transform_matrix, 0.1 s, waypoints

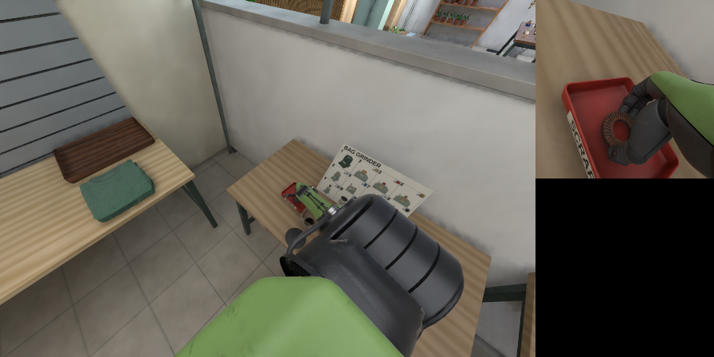R 400 -517 18, 0 0 -100, 65 -76 1, 48, tips 15 14 124, 24 77 125, 6 78 125, -10 43 55. Base. Head -40 53. Camera 107 -48 893, 46 -38 -80, -64 -77 0
matrix: 0.760 0.650 0.005 0.400 0.650 -0.760 -0.004 -0.517 0.001 0.006 -1.000 0.018; gripper: 0.048; thumb: 0.015 0.014 0.124; index: 0.024 0.077 0.125; middle: 0.006 0.078 0.125; ring: -0.010 0.043 0.055
base: 0.000 0.000 0.000
head: -0.699 0.929

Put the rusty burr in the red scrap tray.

matrix: 0.759 0.652 0.003 0.399 0.652 -0.759 -0.002 -0.517 0.001 0.004 -1.000 0.018; gripper: 0.034; thumb: 0.016 0.035 0.121; index: 0.023 0.066 0.124; middle: 0.006 0.067 0.122; ring: -0.010 0.042 0.056
base: 0.000 0.000 0.001
head: -0.696 0.929
